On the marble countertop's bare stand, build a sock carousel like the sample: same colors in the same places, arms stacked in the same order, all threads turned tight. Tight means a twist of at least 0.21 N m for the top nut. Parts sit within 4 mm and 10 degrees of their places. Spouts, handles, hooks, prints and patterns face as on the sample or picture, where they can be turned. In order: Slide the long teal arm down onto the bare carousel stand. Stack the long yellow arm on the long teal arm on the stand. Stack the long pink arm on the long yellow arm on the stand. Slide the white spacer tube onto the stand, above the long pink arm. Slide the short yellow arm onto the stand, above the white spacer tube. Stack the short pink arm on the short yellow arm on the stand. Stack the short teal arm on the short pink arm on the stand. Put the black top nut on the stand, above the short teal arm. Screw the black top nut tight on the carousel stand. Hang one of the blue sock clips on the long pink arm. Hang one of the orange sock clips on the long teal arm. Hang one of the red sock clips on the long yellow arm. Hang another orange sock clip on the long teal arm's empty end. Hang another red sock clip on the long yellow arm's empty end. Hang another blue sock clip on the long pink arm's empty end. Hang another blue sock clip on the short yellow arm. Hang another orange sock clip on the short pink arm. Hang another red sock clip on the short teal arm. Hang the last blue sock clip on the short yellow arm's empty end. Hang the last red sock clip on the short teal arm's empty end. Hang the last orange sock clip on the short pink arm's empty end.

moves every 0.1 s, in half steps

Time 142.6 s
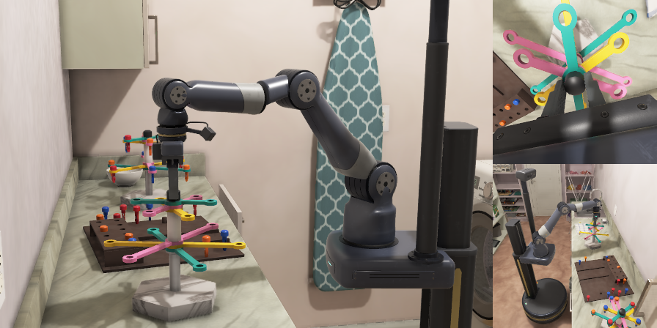C511 R460595624500600500499500400030e532538668

R501498503500612500500
R501498503500608500500
R501498503501608498500
R500498504501612498500
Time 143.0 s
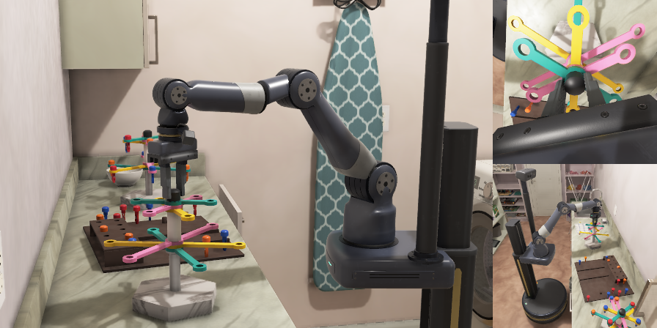C511 R460595624500600500425500434030e532538668

R500498504501610498500
R500498504501608498500
R500498504501610498500
R502498505501612498500
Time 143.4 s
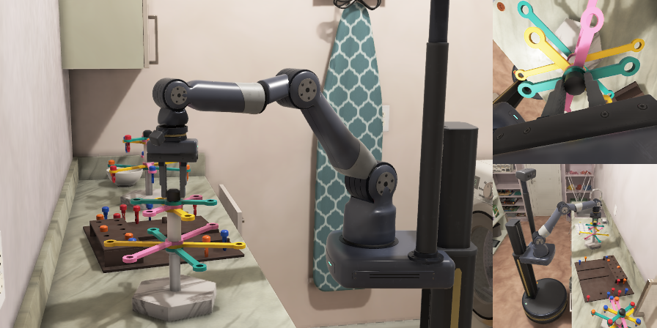C511 R460595624500600499401500511030e532538668

R502498505501612498500
R503498503502602496500
R503498503502562496500
R503498503501522498500
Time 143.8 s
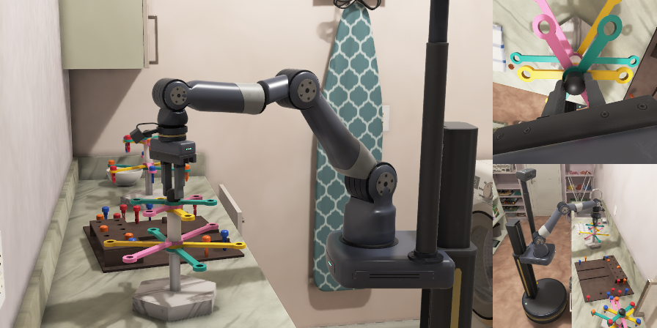C511 R460595624500600500431500572030e532538668

hold
hold
R503498503498500499510
R503498503498500499508
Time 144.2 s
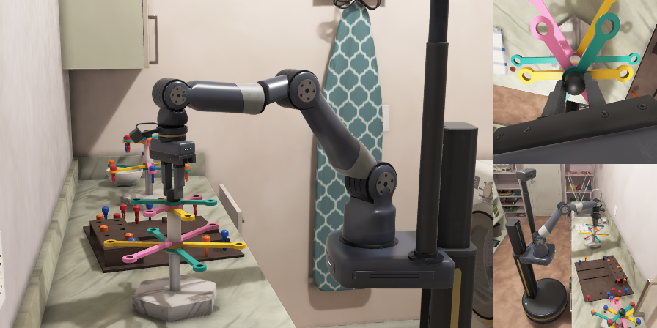C511 R460595624500600500432500573034e532538668

hold
hold
R502498501500492500500
R501498503500454500500
